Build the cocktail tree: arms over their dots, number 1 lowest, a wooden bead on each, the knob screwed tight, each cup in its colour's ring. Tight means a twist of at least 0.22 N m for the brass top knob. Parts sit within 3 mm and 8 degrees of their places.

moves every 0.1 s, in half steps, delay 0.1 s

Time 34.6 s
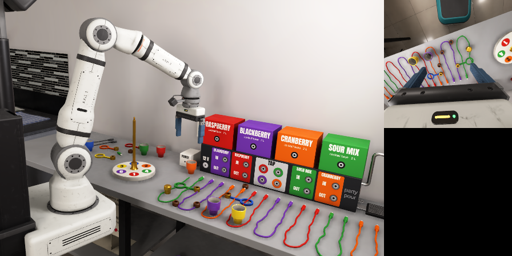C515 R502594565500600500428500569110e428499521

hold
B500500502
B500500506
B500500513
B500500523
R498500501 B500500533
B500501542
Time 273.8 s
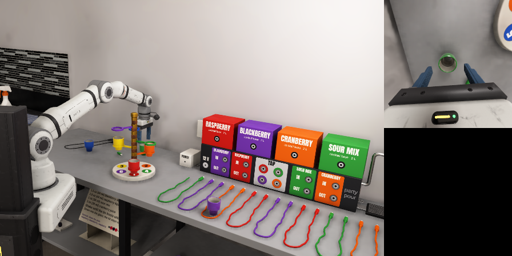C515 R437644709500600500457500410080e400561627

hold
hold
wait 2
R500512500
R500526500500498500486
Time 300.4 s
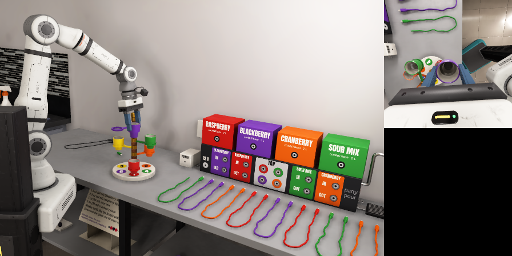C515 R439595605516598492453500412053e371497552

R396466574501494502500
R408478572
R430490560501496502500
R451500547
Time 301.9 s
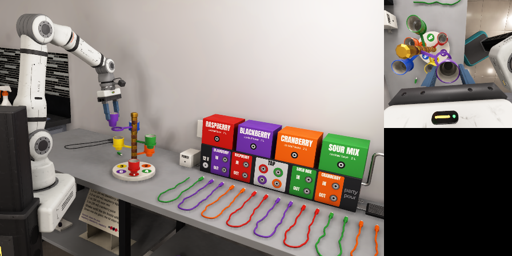C515 R414591625516598492457500410053e366497553

R525506510
R525510510
R516516505
R507524502
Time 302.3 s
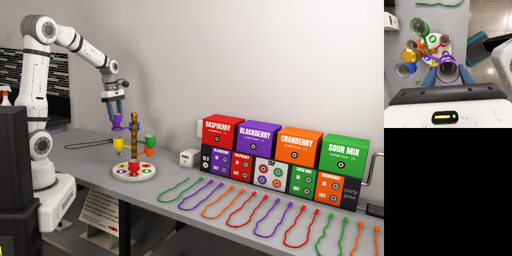C515 R418592627516598492457500410053e368498556

R500528500
R500528500
R500522500
R500518500
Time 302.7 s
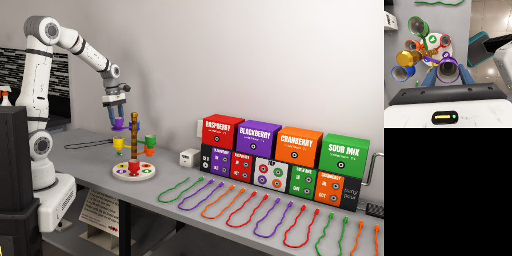C515 R419598627516598492457500410053e369498559

R500512500
R500508500
R500504500
hold
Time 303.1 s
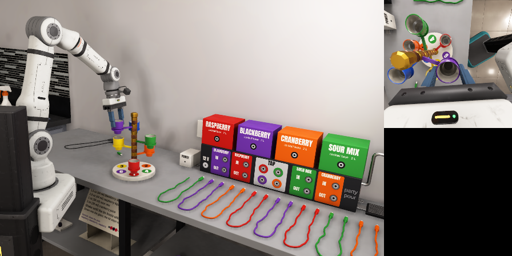C515 R419601627516598492457500410053e370498560

hold
R500502500500500500515
hold
hold
hold
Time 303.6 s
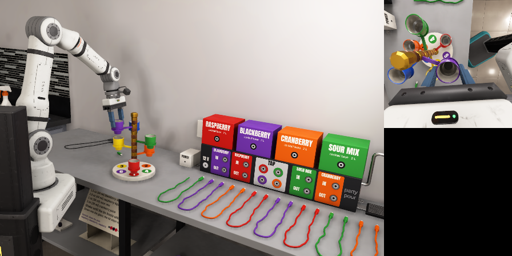C515 R419601627516598493457500410057e370498560

hold
hold
R500498500
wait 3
R498488501
R494470502
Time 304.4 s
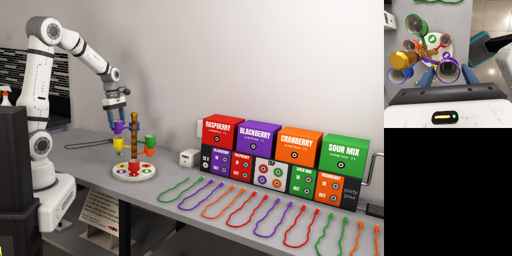C515 R419601627516598493457500410068e370498560

R491440503
R487416505500500500532
R484394508
R482388508
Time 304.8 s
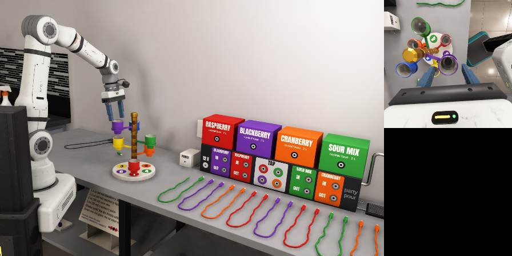C515 R417590628516598493457500410070e367497556

R484402508
R487426506
R493454505
R497472503
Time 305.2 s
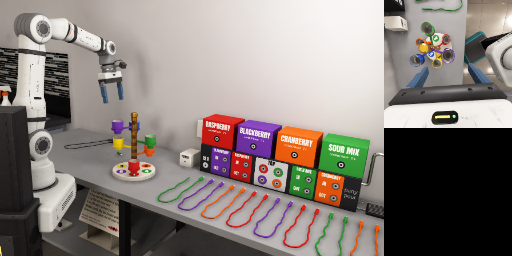C515 R414571630516598493457500410100e364497551

R498484501
R498490501
hold
hold
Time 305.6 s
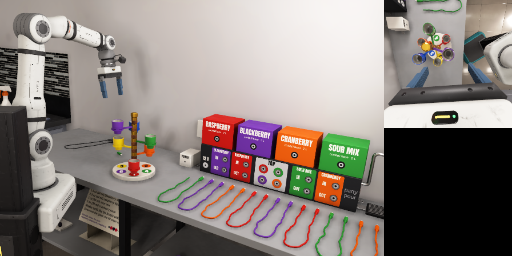C515 R413566630516598493457500410100e364497551

hold
hold
hold
hold
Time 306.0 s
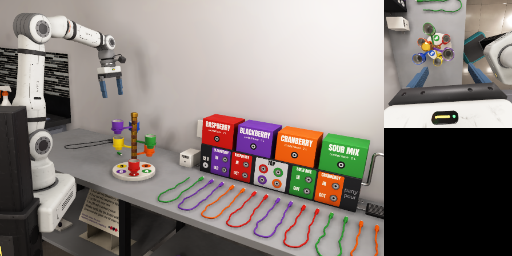C515 R413566630516598493457500410100e364497551

hold
hold
hold
hold
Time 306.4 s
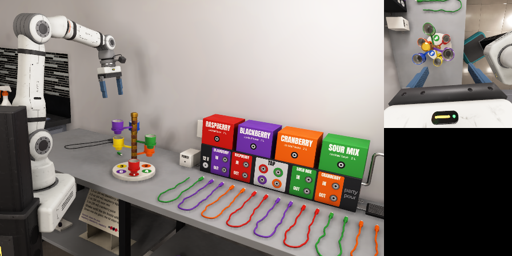C515 R413566630516598493457500410100e364497551

done
